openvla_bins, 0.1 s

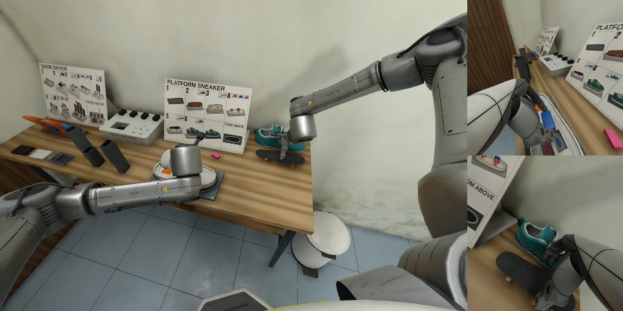R 212 -27 807, -9 67 74, 21 -71 67, 77, tips 11 4 134, 25 98 135, 7 98 135, -11 98 131. L -188 27 686, 15 27 95, 95 23 -22, 24, tips 14 -21 134, 16 -74 135, 7 -49 68, -11 -47 60. Base. Camera 632, 0 -69 -73

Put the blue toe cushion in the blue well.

128 128 128 128 128 128 189 128 128 128 128 128 128 128 128 128 128 128 128 131 137 127 128 125 125 21 128 128 128 128 128 128 128 128 128 128 128 128 128 128 128
